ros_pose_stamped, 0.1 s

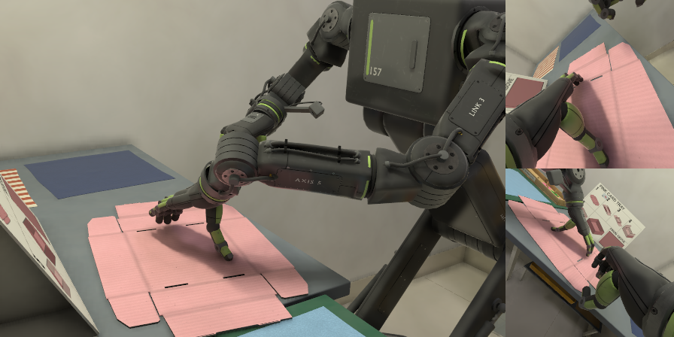R 401 -102 69, 32 9 -94, 91 25 33, 27, tips 16 17 107, 16 76 108, 6 44 74, -10 40 66, -21 39 60. L 549 9 2, 1 -8 -100, -13 99 -8, 96, tips 15 37 105, 21 -130 107, 4 -130 109, -13 -131 104, -31 -125 83. Base. Camera 981 828 438, -53 -79 -31, -84 54 3
right_pose: {position: {x: 0.4008, y: -0.1019, z: 0.0691}, orientation: {x: 0.598, y: 0.783, z: 0.136, w: 0.102}}
right_gripper: {position: 0.0274}
right_thumb: {thumb_x: 0.0163, thumb_y: 0.0175, thumb_z: 0.1068}
right_index: {index_x: 0.0163, index_y: 0.0761, index_z: 0.1077}
right_middle: {middle_x: 0.0063, middle_y: 0.0437, middle_z: 0.0744}
right_ring: {ring_x: -0.0099, ring_y: 0.0402, ring_z: 0.0661}
right_little: {little_x: -0.0214, little_y: 0.0390, little_z: 0.0599}
left_pose: {position: {x: 0.5490, y: 0.0091, z: 0.0019}, orientation: {x: -0.067, y: 0.997, z: -0.040, w: 0.003}}
left_gripper: {position: 0.0960}
left_thumb: {thumb_x: 0.0153, thumb_y: 0.0372, thumb_z: 0.1050}
left_index: {index_x: 0.0210, index_y: -0.1300, index_z: 0.1068}
left_middle: {middle_x: 0.0044, middle_y: -0.1298, middle_z: 0.1086}
left_ring: {ring_x: -0.0126, ring_y: -0.1311, ring_z: 0.1041}
left_little: {little_x: -0.0307, little_y: -0.1251, little_z: 0.0830}
base: {forward: 0.0000, left: 0.0000, turn_left: 0.000}

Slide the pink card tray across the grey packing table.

right_pose: {position: {x: 0.4010, y: -0.1018, z: 0.0689}, orientation: {x: 0.598, y: 0.783, z: 0.136, w: 0.102}}
right_gripper: {position: 0.0273}
right_thumb: {thumb_x: 0.0162, thumb_y: 0.0173, thumb_z: 0.1067}
right_index: {index_x: 0.0164, index_y: 0.0757, index_z: 0.1069}
right_middle: {middle_x: 0.0063, middle_y: 0.0440, middle_z: 0.0742}
right_ring: {ring_x: -0.0106, ring_y: 0.0401, ring_z: 0.0659}
right_little: {little_x: -0.0210, little_y: 0.0397, little_z: 0.0596}
left_pose: {position: {x: 0.5473, y: 0.0070, z: -0.0002}, orientation: {x: -0.068, y: 0.997, z: -0.046, w: 0.003}}
left_thumb: {thumb_x: 0.0172, thumb_y: 0.0352, thumb_z: 0.1070}
left_index: {index_x: 0.0209, index_y: -0.1296, index_z: 0.1068}
left_middle: {middle_x: 0.0040, middle_y: -0.1301, middle_z: 0.1083}
left_ring: {ring_x: -0.0125, ring_y: -0.1311, ring_z: 0.1040}
left_little: {little_x: -0.0304, little_y: -0.1252, little_z: 0.0829}
base: {forward: -0.0001, left: 0.0001, turn_left: 0.000}
